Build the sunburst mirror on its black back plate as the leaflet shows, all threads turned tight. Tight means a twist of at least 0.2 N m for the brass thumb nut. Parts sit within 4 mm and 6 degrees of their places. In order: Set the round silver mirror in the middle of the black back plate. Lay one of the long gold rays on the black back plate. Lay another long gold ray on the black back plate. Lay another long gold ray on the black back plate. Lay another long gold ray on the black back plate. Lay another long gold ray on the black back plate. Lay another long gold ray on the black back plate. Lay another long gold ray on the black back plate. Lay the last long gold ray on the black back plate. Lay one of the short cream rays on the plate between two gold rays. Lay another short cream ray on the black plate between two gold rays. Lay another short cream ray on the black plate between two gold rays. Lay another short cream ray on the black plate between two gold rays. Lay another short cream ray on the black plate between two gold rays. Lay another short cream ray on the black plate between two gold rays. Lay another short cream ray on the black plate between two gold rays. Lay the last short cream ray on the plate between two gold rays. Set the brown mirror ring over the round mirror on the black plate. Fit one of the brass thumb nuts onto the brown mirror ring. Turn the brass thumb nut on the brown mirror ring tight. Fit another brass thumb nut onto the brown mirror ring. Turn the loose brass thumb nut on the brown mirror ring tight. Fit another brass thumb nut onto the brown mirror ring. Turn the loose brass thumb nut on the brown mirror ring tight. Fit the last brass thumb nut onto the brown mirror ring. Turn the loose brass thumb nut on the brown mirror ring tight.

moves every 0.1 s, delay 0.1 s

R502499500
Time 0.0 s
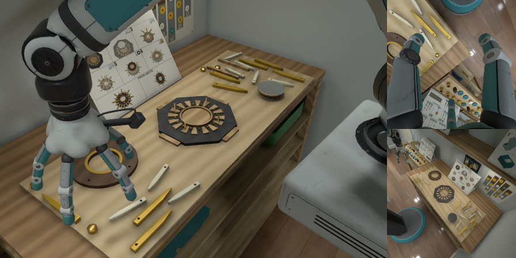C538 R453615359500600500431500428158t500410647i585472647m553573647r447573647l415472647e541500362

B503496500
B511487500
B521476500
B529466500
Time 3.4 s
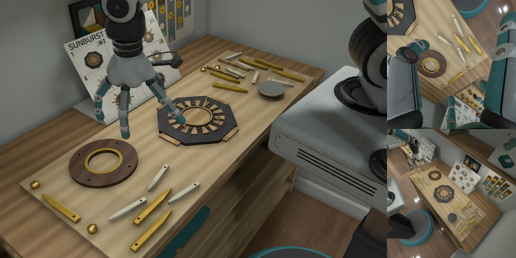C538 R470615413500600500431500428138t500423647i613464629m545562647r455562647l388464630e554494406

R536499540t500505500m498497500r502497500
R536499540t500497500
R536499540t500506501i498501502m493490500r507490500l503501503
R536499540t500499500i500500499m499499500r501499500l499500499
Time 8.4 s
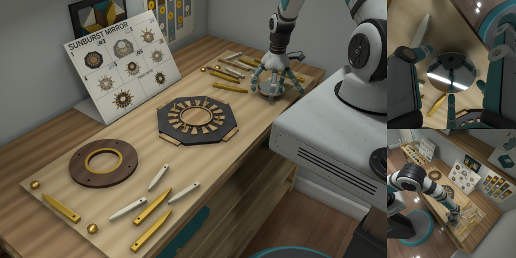C538 R578674536500600500428500431122t500431646i611464631m540556647r459556647l390464632e585528478

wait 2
Rt500502500m499499500r501499500
Rt500505500m497496500r503496500
hold
Rm497496500r503496500
Rt500502500m497496500r503496500
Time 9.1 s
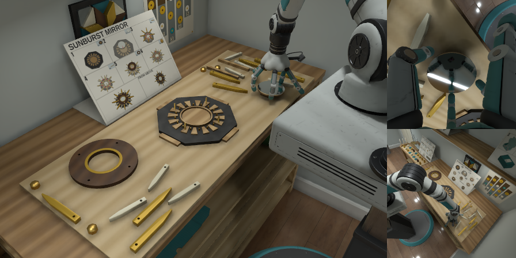C538 R577674536500600500428500431115t500435646i611464631m538553647r462553647l390464632e585528478

Rm497496500r503496500
Rt500502500m497496500r503496500
Rt500503500m497496500r503496500
Rt500503500m497496500r503496500
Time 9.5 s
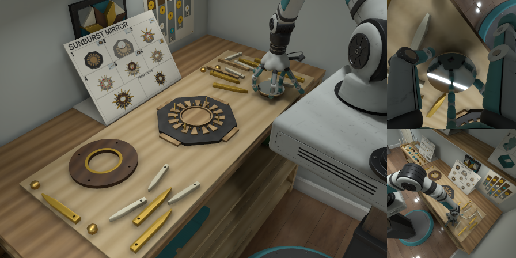C538 R577674536500600500428500431106t500437646i611464631m535549647r465549647l390464632e585528478

Rt500504500m497496500r503496500
Rt500505500m500501500r503496500
Rt500502500m499498500r501498500
Rt500507499i499500500m496494499r504495499l499500499
Rt500513498i496501503m492489498r507491498l502501502
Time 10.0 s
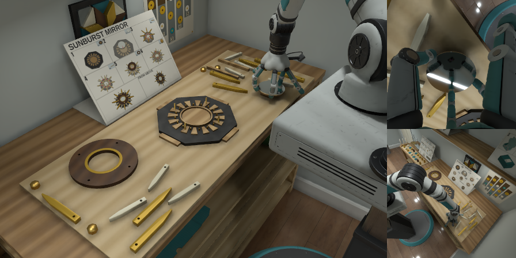C538 R577674536500600500428500431100t500441647i611464631m534546647r467546647l390464632e585528478

Rt500514498i494502505m491489498r508489498l505502504
Ri495502504l506502505
Rt500513499i497501502l506502504
Ri499501501l506502504
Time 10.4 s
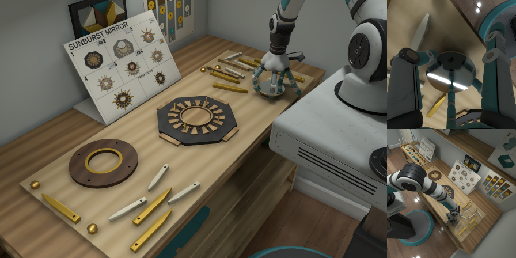C538 R577674536500600500428500431097t500442646i601467639m533545646r467545646l396466637e585528478

Rl505501503
Ri501500499l506502504
R500497498l506502504
R495489496500501500500
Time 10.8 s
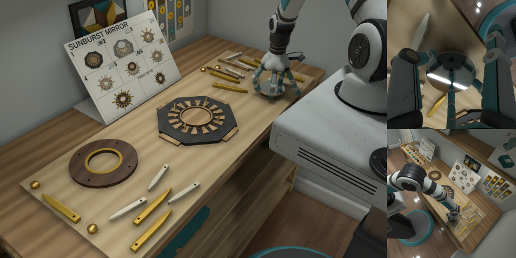C538 R577674536500600500428500431097t500442646i600468640m533545646r467545646l402468641e585528478

R488481492500502500500i497501502r508490499
R476480485500502500500
R465483478500503500500
R458488474500504500500
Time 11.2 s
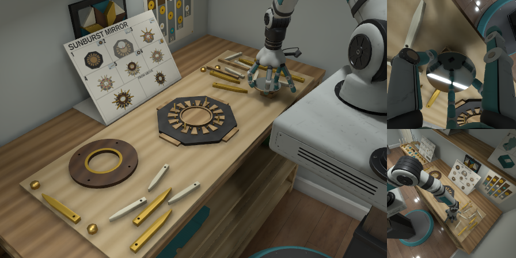C538 R570667531500600500426500433097t500442646i597469642m533545646r467545647l406469643e582522474

R455492473500504500500
R455496473500504500500
R455498473500504500500
R455499472499504501500
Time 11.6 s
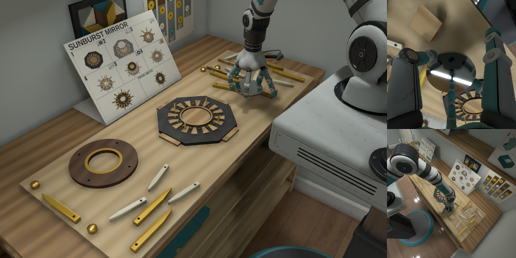C538 R550665520501600501422501438097t500442646i596469642m533545646r467545647l406469644e571517468

R455499473499504501500
R456499473500504501500
R456499473500504501500
R455498473500504500500
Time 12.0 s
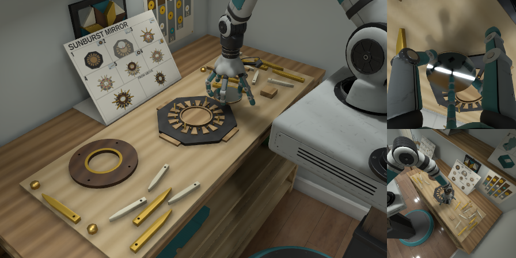C538 R530665508500600500418500443097t500442646i596469642m533545646r467545647l406469644e560517462

R455499473500504500500
R457501474500503501500
R461504477499503501500
R474511484499502501500
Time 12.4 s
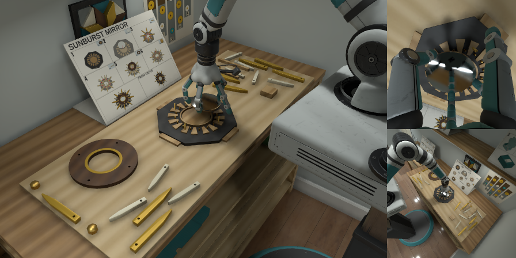C538 R512665498501600501415501447097t500442646i596469642m533545646r467545647l406469644e549518455

R487517491500501501500
R496512497500501501500
Rr509491498
R502498500
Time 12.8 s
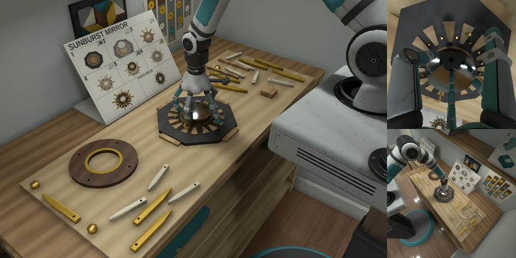C538 R504671493500600500414500450097t500442646i596469642m533545646r467545647l406470644e543522454

hold
hold
hold
R502499501
hold
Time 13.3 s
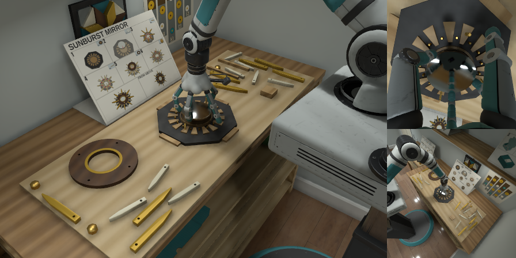C538 R504671493500600500414500449097t500442646i596469642m533545646r468545647l406470644e543522454

R502499501
hold
hold
hold
R500503499
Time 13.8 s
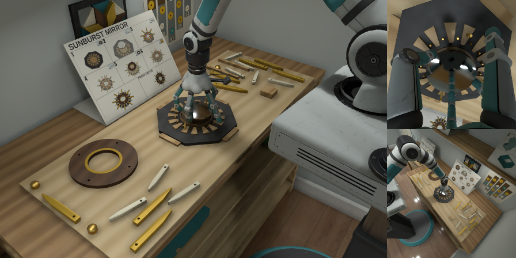C538 R504671493500600500414500449097t500442646i596469642m533545646r468545647l406470644e543522454

R500507499500500499500
R500507499
R500505499
Rm491491499r507490499
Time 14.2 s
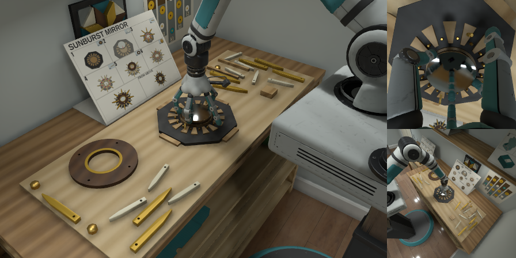C538 R504674493501600500414501449097t500442646i596469642m533545646r468545647l406470644e542524455

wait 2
Rt500510499m494493499r506493499
Rt500503500m498497500r502497500
Rt500499500m501500500r500501500
hold
Rt500499500m500501500r500501500
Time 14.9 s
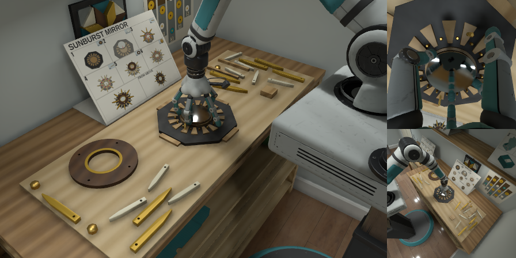C538 R504674493501600500414501449099t500440647i596469642m533546647r467546647l406470644e542525455

Rm500501500r500501500
Rt500497500m502503500r498502500
Rt500494500i505498496m504506500r495506500l494498496
Ri509497493m505506500r495506500l489497493
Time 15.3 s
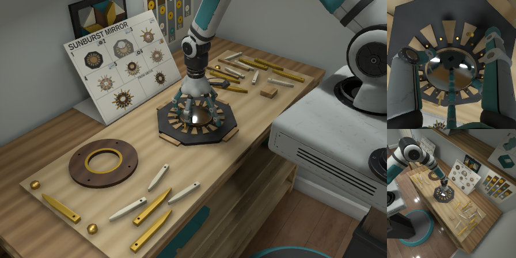C538 R504674493501600500414501449102t500439647i596469642m534547647r466547647l406470644e542525455

Ri510497493l489496492
Ri511496491l491497493
Ri508497493m502503500
Rl495498496
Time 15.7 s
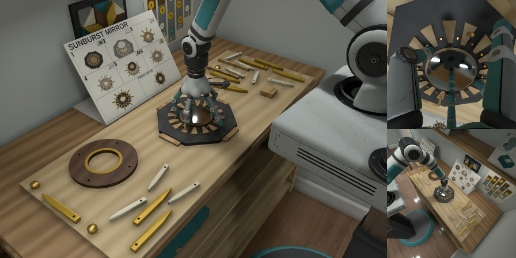C538 R504674493501600500414501449114t500434647i608465633m538551647r462553647l396466637e542525455

Rm502503499l494498495
R501499500m502503499l496499496
R501494500l496499496
R501488499m502504500l496499496
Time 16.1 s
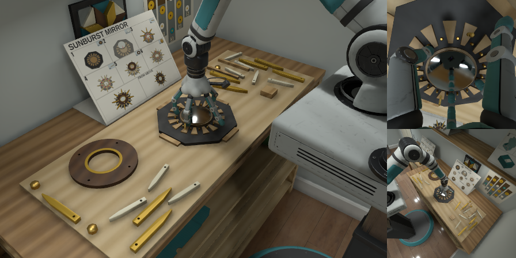C538 R504674493501600500414501449115t500434647i608465633m538553647r462553647l392465633e542525455

R501484499m501501500
R501483500m499499500
R501489501
R501495501
